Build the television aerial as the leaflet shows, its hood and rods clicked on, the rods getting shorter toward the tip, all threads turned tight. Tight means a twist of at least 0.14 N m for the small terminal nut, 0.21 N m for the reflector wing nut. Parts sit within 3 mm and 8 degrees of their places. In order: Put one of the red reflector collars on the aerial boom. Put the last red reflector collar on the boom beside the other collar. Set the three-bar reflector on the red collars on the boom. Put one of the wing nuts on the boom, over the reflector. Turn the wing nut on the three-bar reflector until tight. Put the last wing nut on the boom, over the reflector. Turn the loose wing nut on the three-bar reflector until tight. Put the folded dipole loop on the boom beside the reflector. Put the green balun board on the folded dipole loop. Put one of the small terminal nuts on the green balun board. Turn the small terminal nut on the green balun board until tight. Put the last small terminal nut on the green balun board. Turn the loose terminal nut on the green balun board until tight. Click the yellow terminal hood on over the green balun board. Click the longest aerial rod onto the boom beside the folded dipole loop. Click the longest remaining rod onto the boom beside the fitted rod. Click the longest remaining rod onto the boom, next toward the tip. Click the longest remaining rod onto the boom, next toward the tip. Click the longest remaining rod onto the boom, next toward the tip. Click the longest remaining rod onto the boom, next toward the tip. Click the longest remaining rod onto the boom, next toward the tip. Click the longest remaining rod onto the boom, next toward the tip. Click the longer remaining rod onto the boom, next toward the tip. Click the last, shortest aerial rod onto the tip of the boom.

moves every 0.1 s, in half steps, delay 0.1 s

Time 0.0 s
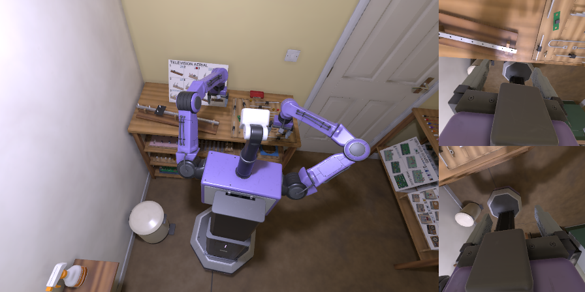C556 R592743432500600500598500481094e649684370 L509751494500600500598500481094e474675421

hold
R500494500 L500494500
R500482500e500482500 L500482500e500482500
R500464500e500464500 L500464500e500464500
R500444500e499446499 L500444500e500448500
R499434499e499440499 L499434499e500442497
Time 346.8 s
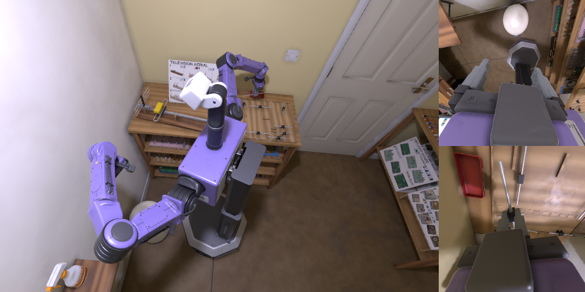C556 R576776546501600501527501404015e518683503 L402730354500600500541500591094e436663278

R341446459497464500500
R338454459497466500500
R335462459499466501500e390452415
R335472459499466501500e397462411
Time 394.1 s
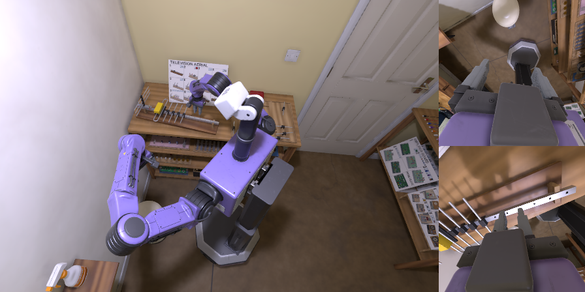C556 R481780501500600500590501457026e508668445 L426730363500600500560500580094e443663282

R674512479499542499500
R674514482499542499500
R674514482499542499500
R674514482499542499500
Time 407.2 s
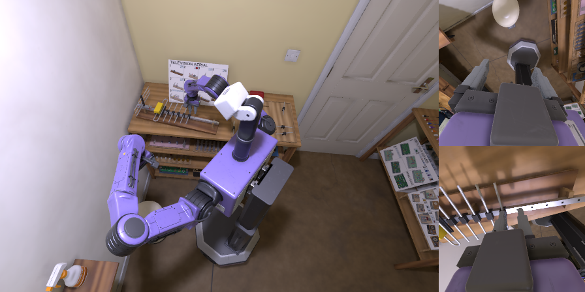C556 R472780503499600500598501478026e506673446 L426730363501600500560500580094e443663282

R672512537
R675512537
R675514534
R675514534
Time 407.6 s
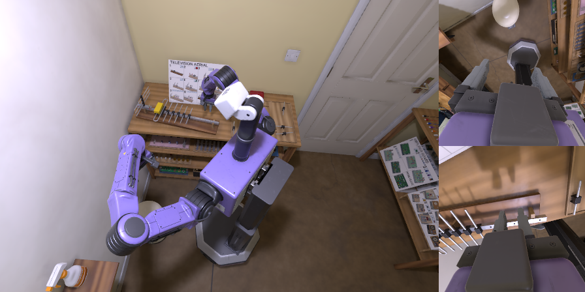C556 R502781510499600500597501478026e519665456 L426730363501600500560500580094e443663282

R675514534e575486555
R673514535
R675514537
R673514535
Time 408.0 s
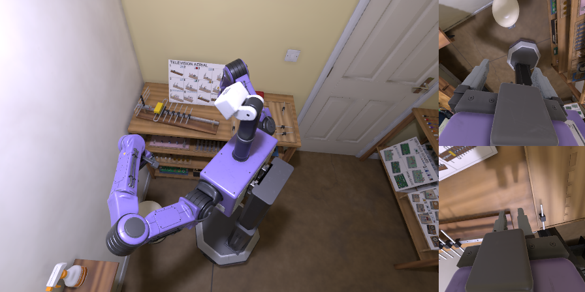C556 R529783516499600500598501478026e532663465 L426730363500600500560500580094e443663282

R675514537
R673514535
R675514537
R673514535500502497500
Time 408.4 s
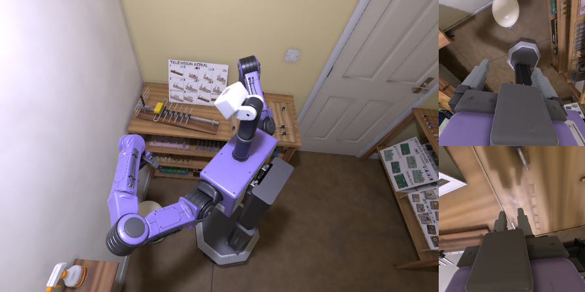C556 R553785521499600500598501478026e544663471 L426730363501600500560500580094e443663282

R675514537
R675514537
R675514537
R675512537
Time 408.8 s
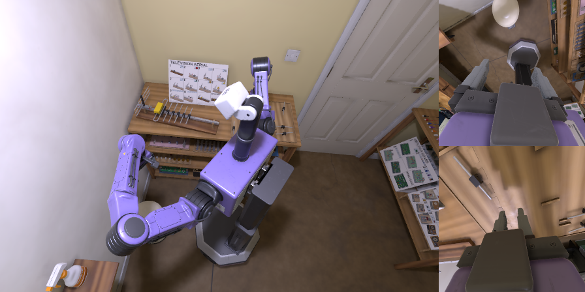C556 R580787527500600499597500477026e560668477 L426730363501600500560500580094e443663282

R676514535501500499503
R675512537
R673514535
R666512534
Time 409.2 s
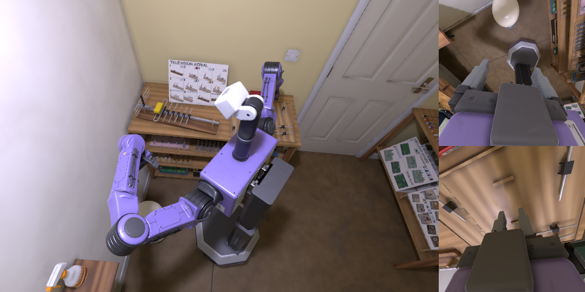C556 R607789533500600499597500477029e576677481 L426730363501600500560499580094e443663282

R654514532
R620518526
R582522518
R545518509
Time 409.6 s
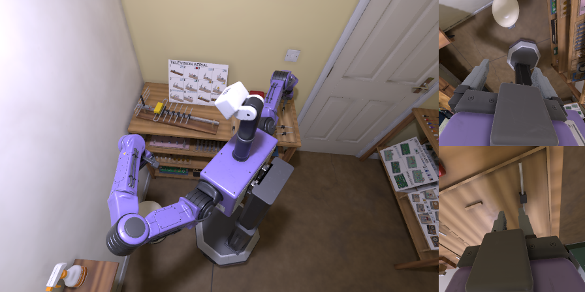C556 R632792538500600499597500477029e591691481 L426730363500600500560500580094e443663282

R523512506
hold
hold
hold
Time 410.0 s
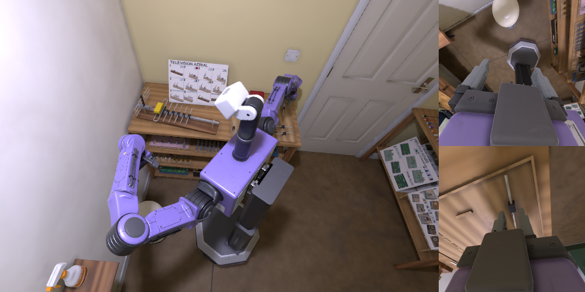C556 R638794539500600499597500477029e595697481 L426730363500600500560500580094e443663282

hold
R500510503
R500522503500502500500
R501532501
R503538500
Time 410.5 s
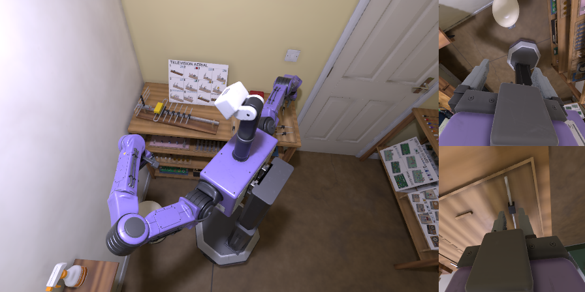C556 R638796540500600500597500477029e596700480 L426730363500600500560500580094e443663282

R501534501
R501528499
R500520500
R500514500
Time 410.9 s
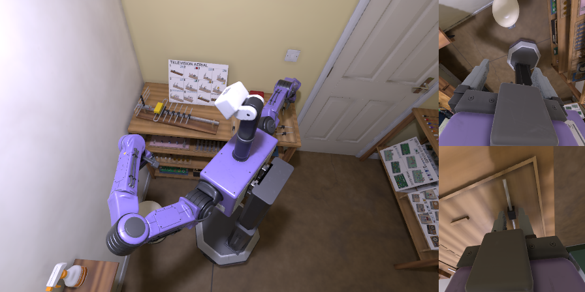C556 R638801540500600499597500476029e598704480 L426730364500600500560500580094e443663282

hold
hold
hold
hold
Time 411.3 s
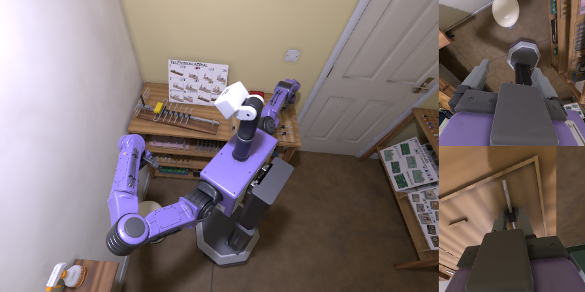C556 R638803540500600500597500476029e598705479 L426730363500600500560500580094e443663282

R499500499500500500471
hold
hold
R500498500
hold
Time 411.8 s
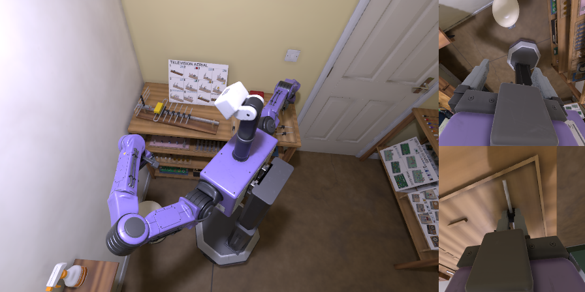C556 R638803540500600500597500476015e598705479 L426730363500600500560500580094e443663282

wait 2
R496472499
R487448498
R459430492
R427430482500500500500
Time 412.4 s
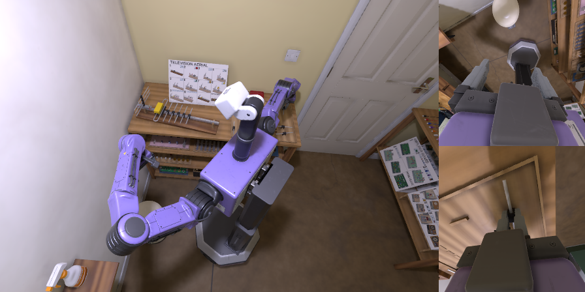C556 R637799540500600500597500476015e595698481 L426730364500600500560500580094e443663282

R389444471
R361460462
R342472458
R332480456
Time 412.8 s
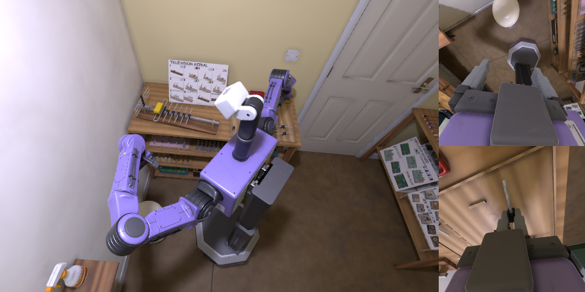C556 R623791537501600501597500476015e585685482 L426730363500600500560500580094e443663282

R330482456
R328484455
R328484455
R328484455499498501500e396452470
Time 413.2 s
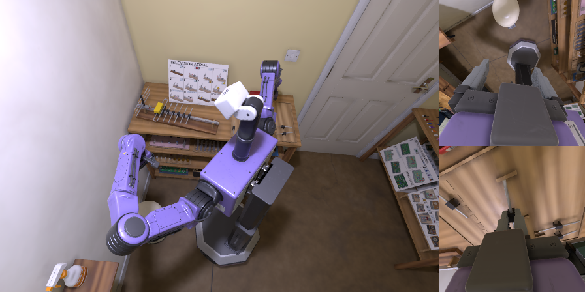C556 R598787530501600501597500476015e569671479 L426730363500600500560500580094e443663282

R327484456
R328484458
R328484458
R330484456
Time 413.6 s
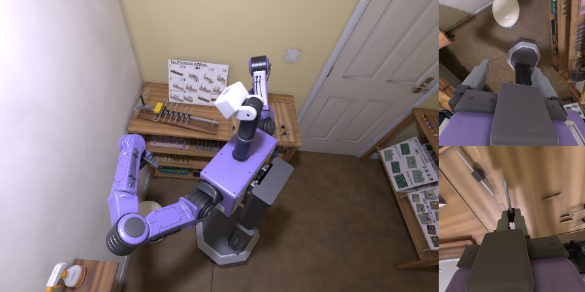C556 R571785524500600501597500477015e553664474 L426730363500600500560500580094e443663282

R330484456
R330484456
R330484456
R330484456
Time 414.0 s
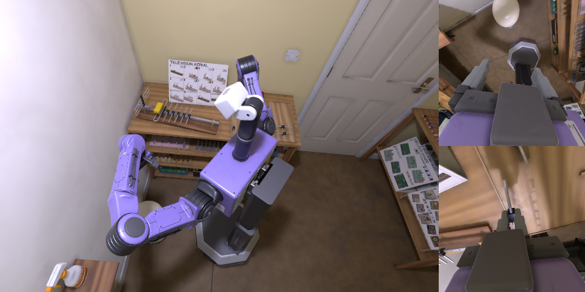C556 R544782517500600501597500477015e537660466 L426730363500600500560500580094e443663282

R331484458499498501500
R331484458e415512435
R331484458
R331484458
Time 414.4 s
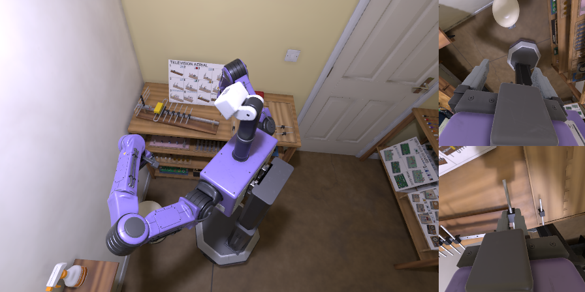C556 R515779510500600500597500477015e520661453 L426730363500600500560500580094e443663282

R331484458
R332486459
R346496462
R365510467
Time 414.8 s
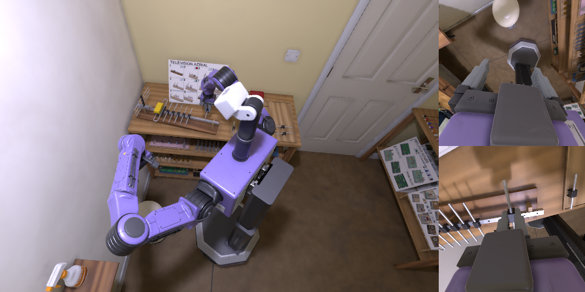C556 R488777503500600500597500477015e510666445 L426730363500600500560500580094e443663282

R404530476
R441542485
R473538492
R490526498
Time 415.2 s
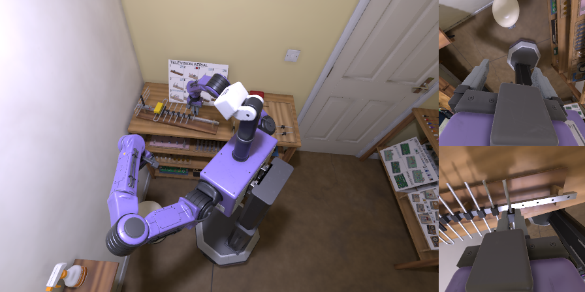C556 R474780499500600500597500478015e505671443 L426730363500600500560500580094e443663282

R497512500
hold
hold
hold
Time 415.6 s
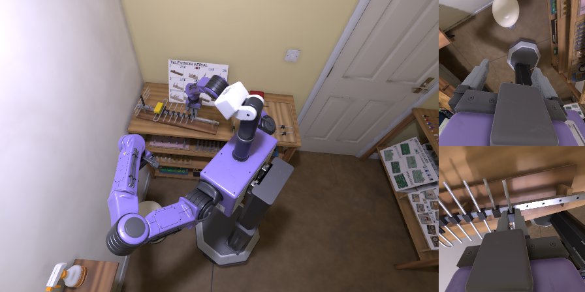C556 R472783499500600500597500478015e504673444 L426730363500600500560500580094e443663282

R501508501
R501514501
R501516501
R501516501
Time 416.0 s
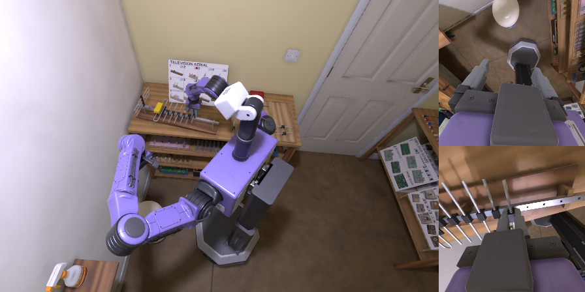C556 R472785499500600500597500478015e504674445 L426730363500600500560500580094e443663282

R500514500
R500516500
R500518500
R500520500
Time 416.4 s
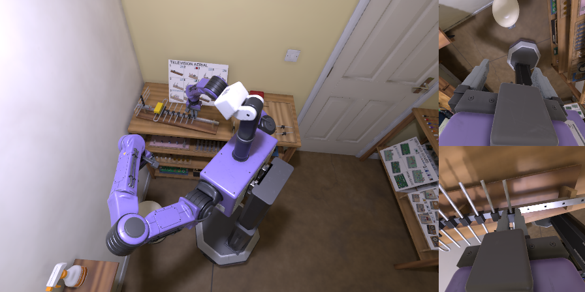C556 R472787499500600500597500478015e504675445 L426730363500600500560500580094e443663282

R500518500
R500516500
hold
R500506500
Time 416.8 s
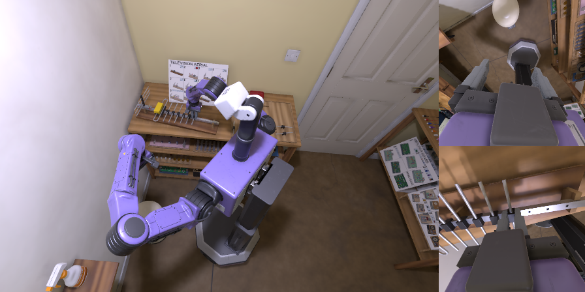C556 R472790499500600500597500478015e503677446 L426730363500600500560500580094e443663282

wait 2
R500512500
R500518500
R500522500
R500526500
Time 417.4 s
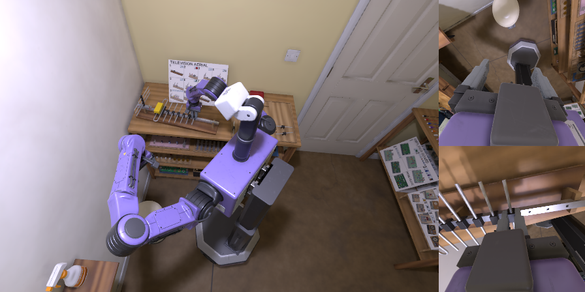C556 R472790499500600500597501478015e503678447 L426730363500600500560500580094e443663282

hold
R500522500
R500516500
R500508500
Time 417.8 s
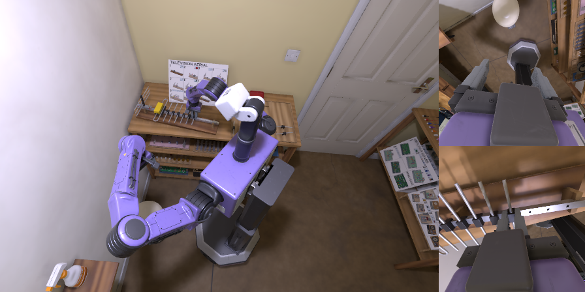C556 R472790499499600500597501478015e503678447 L426730363500600500560499580094e443663282

R500502500
R500498500
hold
hold
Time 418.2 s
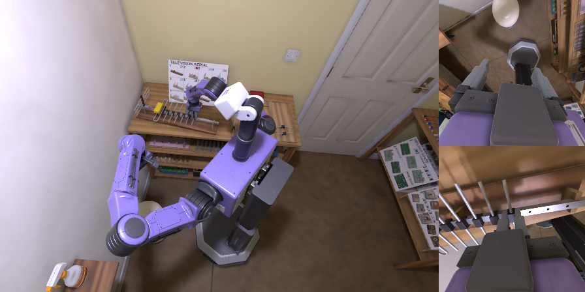C556 R472790499500600500597500478015e503677447 L426730363500600500560500580094e443663282

hold
R500496500500500500511
hold
hold
hold
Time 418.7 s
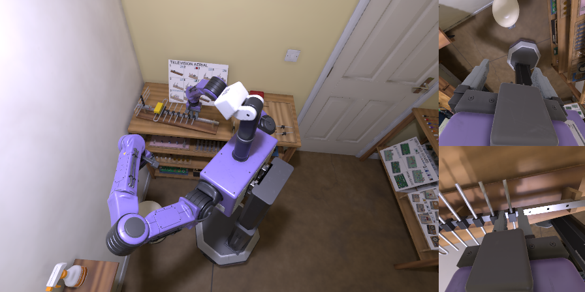C556 R472789499500600500597500478026e503677446 L426730363500600500560500580094e443663282

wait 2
R503474500e502486487
R511450500
R537436501500508500500
R569442503500516500500
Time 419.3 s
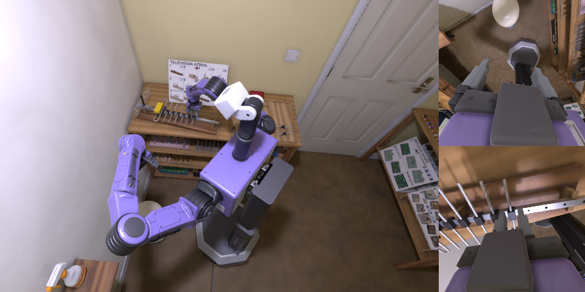C556 R473787499500600500597500478026e504675445 L426730364501600500560500580094e443663282

R610466502500526500500
R640488504500536500500
R661506503499540499500
R668512501499544499500e548462526
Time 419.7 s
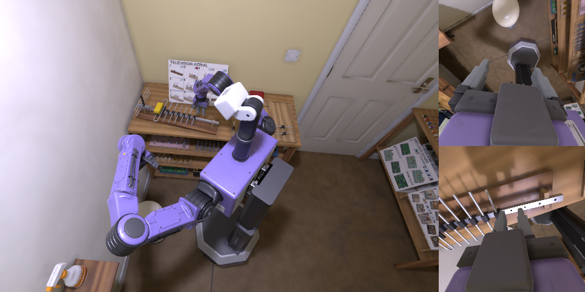C556 R486780500499600500594501467026e509666444 L426730363501600500560500580094e443663282

R671514501499544499500e552468533
R671514501500544500500e555472539
R671514501500546500500e563476548
R671514501500546497500e568480551
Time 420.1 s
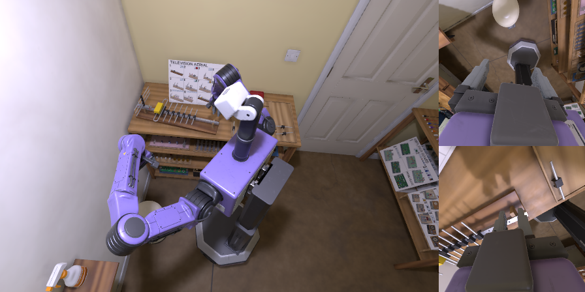C556 R516782501499600500582501443026e520659451 L426730363501600500560500580094e443663282

R671514501500546497500e575486555
R671514501500544497500e580492556
R671514499499544499500e585496557
R673514497499544499500e590500555
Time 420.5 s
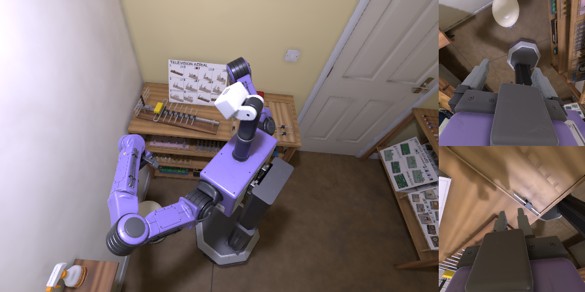C556 R540784501500600500568500426026e529657458 L426730363501600500560500580094e443663282

R671514496500544500500e594506551
R673516494501544499500e597510548
R671516490501544499500
R671516487500546497503
